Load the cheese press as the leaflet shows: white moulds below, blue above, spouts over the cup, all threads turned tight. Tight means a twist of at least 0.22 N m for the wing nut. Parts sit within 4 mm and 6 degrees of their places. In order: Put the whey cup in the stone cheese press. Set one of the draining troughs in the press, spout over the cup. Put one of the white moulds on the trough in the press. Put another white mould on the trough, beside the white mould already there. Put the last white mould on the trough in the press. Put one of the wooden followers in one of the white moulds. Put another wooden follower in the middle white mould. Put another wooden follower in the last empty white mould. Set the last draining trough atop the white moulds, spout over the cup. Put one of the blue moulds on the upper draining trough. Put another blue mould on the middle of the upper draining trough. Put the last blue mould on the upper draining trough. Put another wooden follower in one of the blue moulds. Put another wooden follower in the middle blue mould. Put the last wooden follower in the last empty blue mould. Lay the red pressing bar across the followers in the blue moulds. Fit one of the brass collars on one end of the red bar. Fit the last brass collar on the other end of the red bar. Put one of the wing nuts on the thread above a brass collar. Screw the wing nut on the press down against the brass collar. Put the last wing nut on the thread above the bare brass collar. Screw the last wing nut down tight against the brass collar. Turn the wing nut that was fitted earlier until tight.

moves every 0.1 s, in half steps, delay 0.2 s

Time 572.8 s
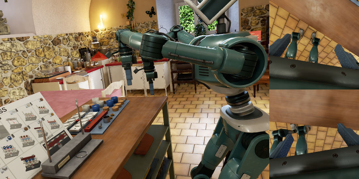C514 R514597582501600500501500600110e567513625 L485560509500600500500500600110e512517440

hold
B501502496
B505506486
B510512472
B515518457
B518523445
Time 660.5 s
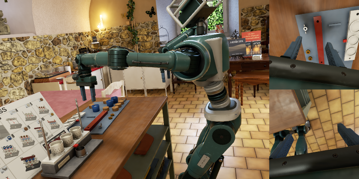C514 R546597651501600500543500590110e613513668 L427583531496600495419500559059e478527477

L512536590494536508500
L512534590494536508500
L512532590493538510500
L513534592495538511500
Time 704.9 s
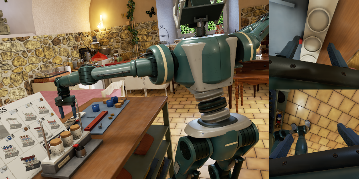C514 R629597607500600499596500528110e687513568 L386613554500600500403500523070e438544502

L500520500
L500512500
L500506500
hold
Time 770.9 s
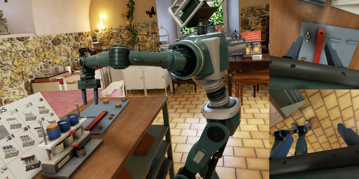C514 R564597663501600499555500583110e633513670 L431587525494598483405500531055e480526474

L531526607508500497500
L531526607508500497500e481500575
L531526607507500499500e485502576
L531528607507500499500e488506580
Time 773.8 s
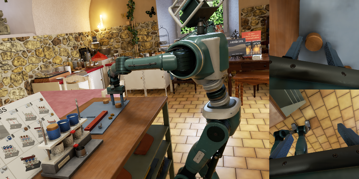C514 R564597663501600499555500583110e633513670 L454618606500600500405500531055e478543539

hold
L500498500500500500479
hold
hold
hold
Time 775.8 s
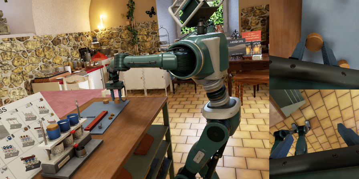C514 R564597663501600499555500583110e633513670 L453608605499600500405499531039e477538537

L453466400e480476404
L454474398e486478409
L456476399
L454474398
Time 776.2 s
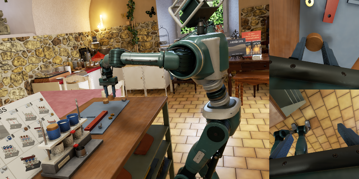C514 R564597663501600499555500583110e633513670 L445598588500600500405500531039e473531522

L454476398
L455476396
L454474398
L452474397
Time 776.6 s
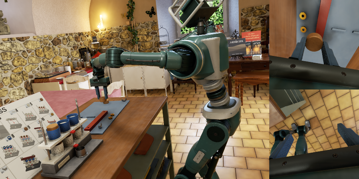C514 R564597663501600499555500583110e633513670 L436593567500600500405500531039e472528504

L452474397
L454474398
L456474399e514494452
L456476399
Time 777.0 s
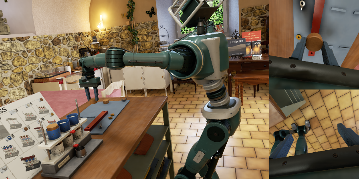C514 R564597663501600499555500583110e633513670 L426587545500600500405500531039e474528489

L453476400
L454476398
L452474397
L455474396
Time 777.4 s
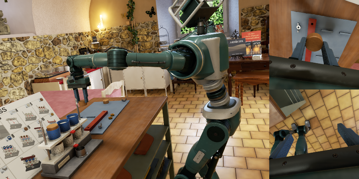C514 R564597663501600499555500583110e633513670 L417582524500600500405500531039e477528480

L461478397500502500500
L471480394
L484484389
L496488387
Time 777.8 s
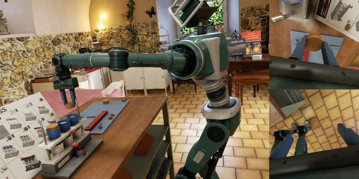C514 R564597663501600499555500583110e633513670 L409577502501600501405500532039e478528476

L510494385
L519496389497498501500
L524500404
L523500421
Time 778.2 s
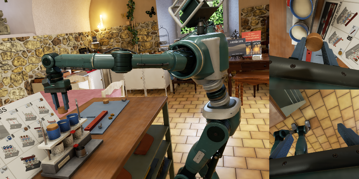C514 R564597663501600499555500583110e633513670 L409575478500600501405500532039e482529469

L515500443500500500500
L509500465
L505500483
hold
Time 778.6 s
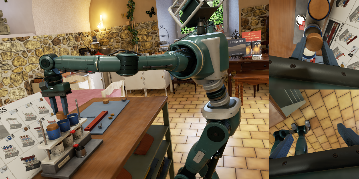C514 R564597663501600499555500583110e633513670 L413575463500600500405500531039e487531460

L500500500
hold
L500502500
L500508500
L500516500
L499518502
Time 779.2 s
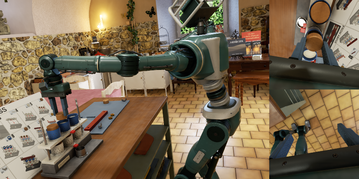C514 R564597663501600499555500583110e633513670 L413575462500600500405500531039e487531459

L499516502
L500514500e501498498
L500516500e501498498
L500514500
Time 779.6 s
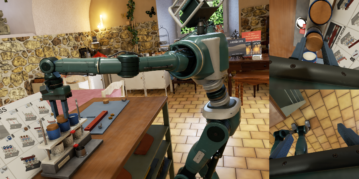C514 R564597663501600499555500583110e633513670 L413578462500600500405500531039e488532459

L500512500
L500506500
hold
hold
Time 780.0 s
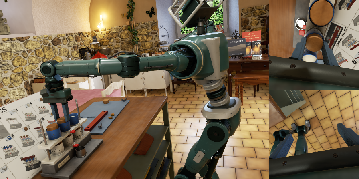C514 R564597663501600499555500583110e633513670 L413581462500600500405500531039e488533458

L500502500500500500512
hold
hold
hold
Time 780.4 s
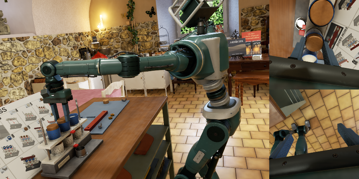C514 R564597663501600499555500583110e633513670 L413582462500600500405500531046e488533458

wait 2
L500478500500500500504
L497458507
L489458537
L480478568
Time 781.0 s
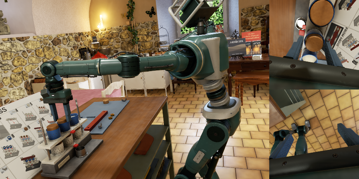C514 R564597663501600499555500583110e633513670 L413580462500600500405500531055e488532458

L474502593
L471518603
L470524607
L470530607
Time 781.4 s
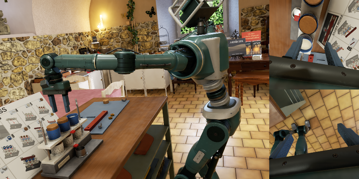C514 R564597663501600499555500583110e633513670 L410575471500600500405500531055e484529465

L478544604
L489560593
L505578570e490520518
L521592548e499524493
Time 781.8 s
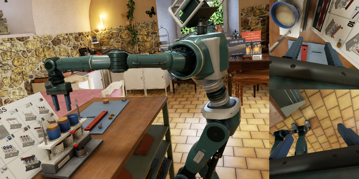C514 R564597663501600499555500583110e633513670 L404582496500600500405500531055e477530479

L529590523e506522476
L528576510e506522475
L522556505
L514538504
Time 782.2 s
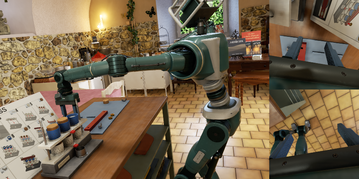C514 R564597663501600499555500583110e633513670 L407599507500600499405500531055e476535479

L506516501
hold
L501500498
L500500500
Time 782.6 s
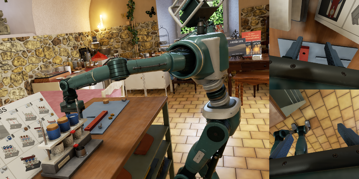C514 R564597663501600499555500583110e633513670 L410608508500600500405500531055e477538477

B500500499
B500499491
B501498475
B501497457
B502496443
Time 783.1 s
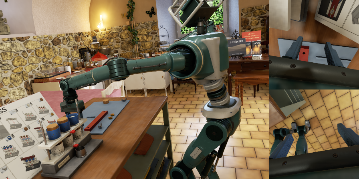C514 R565597663501600500556500583110e634513670 L410608509500600500405500532055e476538478

B502496436
B502495432
B502495433
B502496440
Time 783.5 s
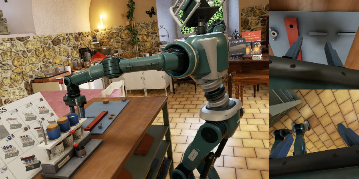C514 R583597667501600499568500574110e652513664 L407608539500600500411500546055e467538497

B501497453
B500498469
B500499485
B501500488
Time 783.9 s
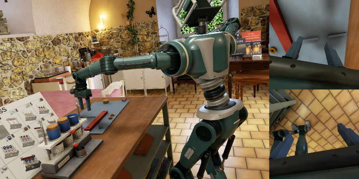C514 R605597669500600499579500561110e672513653 L409608573500600500420500561055e461538521

B502499477
B502497458
B503496443
L504498502500500500500 B503496434
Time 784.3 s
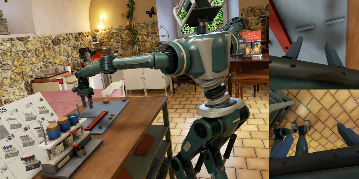C514 R610597668500600499582500557110e678513649 L409608580500600500423500564055e460538529

B504496430
B504496434
B503497442
B502498457
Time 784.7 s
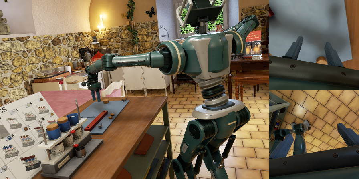C514 R633597665500600499591500541110e695513634 L419608617500600500437500577055e459538554

B501499473
hold
hold
hold
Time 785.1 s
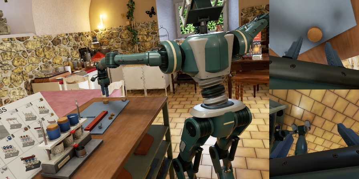C514 R647597660500600499596500529110e705513621 L430608640500600500447500585055e461538574

hold
hold
L495512496
L491526492
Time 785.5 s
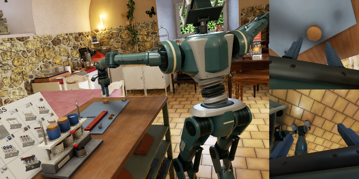C514 R648597660500600499596500528110e705513621 L430608640500600500448500585055e461538574

L491536492
L495534496
L498530499
L498524499
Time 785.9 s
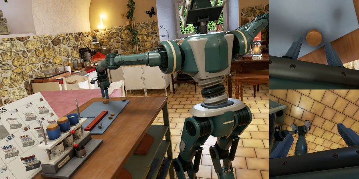C514 R648597660500600499596500528110e705513621 L429613639500600500447500585055e461540574

L500518500
L500510500
L500504500
hold
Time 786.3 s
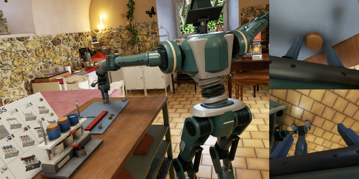C514 R648597660500600499596500528110e705513621 L429618639500600500448500585055e461542575

hold
hold
hold
L498500499
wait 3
L500500500500500500479
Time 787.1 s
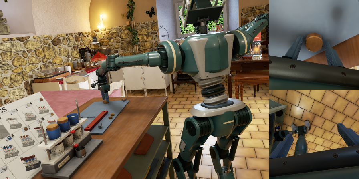C514 R648597660500600499596500528110e705513621 L428618639500600500448500585055e461542575

hold
hold
hold
hold
hold
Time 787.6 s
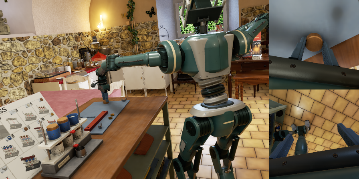C514 R648597660500600499596500528110e705513621 L428618639500600500448500585039e461542575

L500500500500500500493
L500500500500500500504
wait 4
L500478500
L500452500
L500428500
L500412500
L500398500
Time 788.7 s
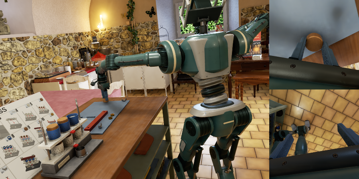C514 R648597660500600499596500528110e705513621 L428614639500600500448500585039e461540574

L501392498
L500388500
L500388500e508454508
L500392500
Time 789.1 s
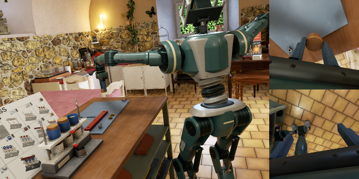C514 R648597660500600499596500528110e705513621 L428594639500600500448499585039e460534571

L503394497
L516412487
L528438475
L534470467498498499500
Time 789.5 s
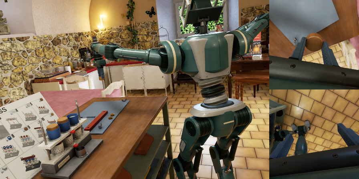C514 R648597660500600499596500528110e705513621 L428571639500600500448500585039e462525572

L532490470
L520500483
L507500494500500500500
hold
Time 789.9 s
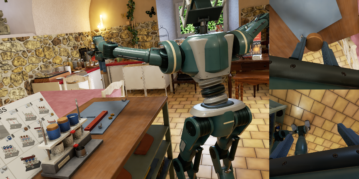C514 R648597660500600499596500528110e705513621 L435562633500600500447500585039e461523565

L500500500
B500500502
B497503511
B491508528
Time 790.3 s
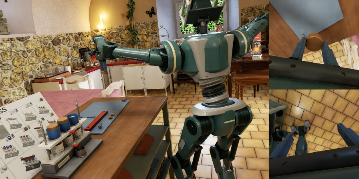C514 R648597660500600499596500528110e705513621 L436562632500600500447500585039e460524563

B485513545
B481515556
B481515557
B485512547
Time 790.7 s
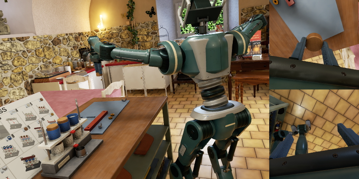C514 R639597660500600499594500535110e699513625 L429562618500600499441500581039e458523550

B491508530
B496504515
B496505516
B492510532
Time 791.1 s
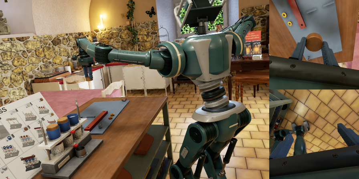C514 R620597657501600499588500548110e685513631 L418562585500600500430500572039e457524524

B487516550
B485519558
B485519555
B488514542
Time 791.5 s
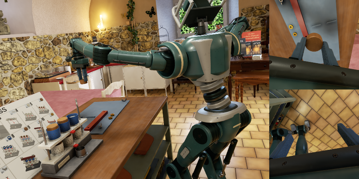C514 R606597654500600499582500557110e675513634 L412562562500600500423500564039e457523509

B493508524
B497504513
B497507520
B494514538
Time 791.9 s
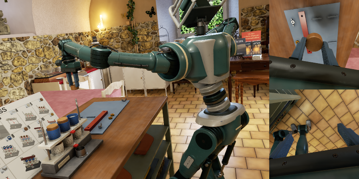C514 R592597649501600500576500565110e660513637 L409563537500600500417500556039e459524484

B490520553
B489522558
B490520553
B493514538
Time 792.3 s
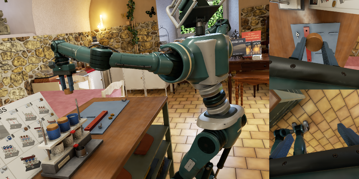C514 R575597643501600499568500573110e647513639 L406563510500600500411500546039e462523468

B497507519
B498505513
B498510524
B496518543
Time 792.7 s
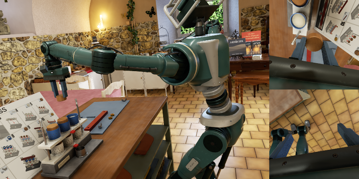C514 R562597636501600500561500580110e631513639 L407562488500600500407500537039e468524447

B494523556
B494523556
B495520548
B497514532
